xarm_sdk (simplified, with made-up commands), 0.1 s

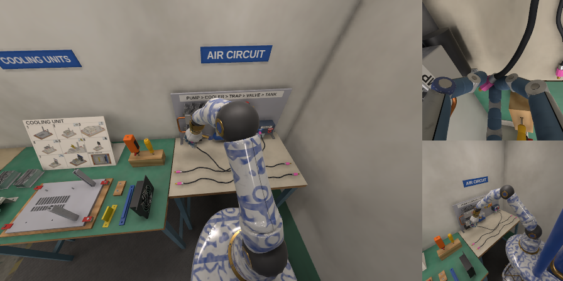R 596 205 125, 29 21 -93, -71 70 -6, 8, tips 0 -17 146, 7 7 142, -6 7 144. Base. Camera 20 144 736, 69 -6 -72, -9 -100 0
arm.set_servo_cartesian([595.8, 205.4, 124.5, -176.3, 20.7, -133.1])
arm.set_gripper_position(48)
arm.move_thumb(0.0, -16.9, 146.1)
arm.move_index(6.7, 7.2, 142.2)
arm.move_middle(-5.7, 7.5, 143.6)
base.move(0.0, 0.0, 0.0)

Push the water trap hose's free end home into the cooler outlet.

arm.set_servo_cartesian([612.1, 187.3, 144.5, -176.6, 21.1, -142.3])
arm.set_gripper_position(33)
arm.move_thumb(0.0, 5.8, 133.3)
arm.move_index(-10.1, -5.4, 129.3)
arm.move_middle(13.5, -7.1, 127.8)
base.move(-0.1, 0.1, 0.0)
